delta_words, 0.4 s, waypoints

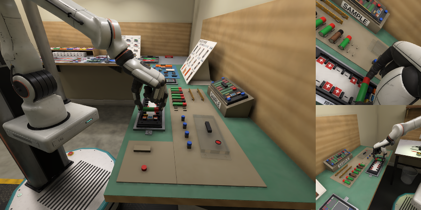R -24 267 502, 1 100 0, 100 -1 -4, 38, tips 21 25 176, 21 105 178, 9 64 89, -14 60 80, -31 59 73. Base. Camera 1143, 0 46 89, 100 -1 0

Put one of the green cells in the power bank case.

R left 1 down 5 tipaway 0 close 15t501516498i502484498m500500500r500500500l501500500 B500500500
